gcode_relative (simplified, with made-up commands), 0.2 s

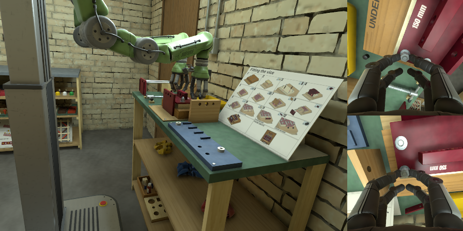R 578 -85 952, 0 0 -100, 9 100 0, 13, tips 18 -15 147, 18 14 147, -18 8 145, -18 -8 145. L 552 94 953, 0 0 -100, -93 -36 0, 15, tips 18 15 147, 18 -17 147, -18 -12 147, -18 13 147. Base. Camera 92 -975 1153, 37 88 -29, 93 -36 8

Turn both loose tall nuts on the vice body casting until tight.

T1 G91 G1 X-1.9 Y-6.1 Z-0.1 A0.0 B0.0 C-21.1 S0.0
T1 M100 (thumb) -0.1 4.0 -3.3
T1 M100 (index) 0.0 -7.0 -4.3
T1 M100 (middle) 0.0 -6.2 -4.1
T1 M100 (ring) 0.0 6.4 -4.1
T2 G91 G1 X6.8 Y1.6 Z0.8 A-0.1 B0.1 C-21.1 S0.3
T2 M100 (thumb) 0.0 -14.6 -6.1
T2 M100 (index) 0.0 22.4 -8.2
T2 M100 (middle) 0.0 19.0 -9.0
T2 M100 (ring) 0.0 -15.9 -9.2
